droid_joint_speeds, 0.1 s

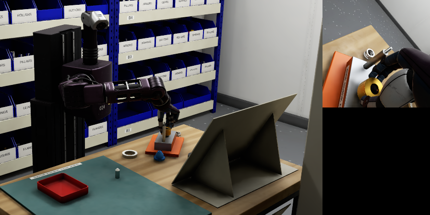R joints 115 58 -105 96 130 -68 -48, 472 -178 75, 0 0 -100, 16 99 0, 28, tips 14 18 104, 21 57 105, 6 60 105, -8 35 48, -18 34 43. Torso joints 505. Base. Camera 1176 -1876 759, -37 87 -31, 91 40 4

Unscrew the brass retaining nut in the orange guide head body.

[0.00, 0.00, 0.00, 0.00, 0.00, 0.00, 0.00, 0.84, 0.000, 0.000, 0.000, 0.005, 0.014, 0.004, 0.000, 0.000, 0.000, 0.000, 0.000, 0.000, 0.000, 0.000, 0.000, 0.000, 0.000, 0.000, 0.00]
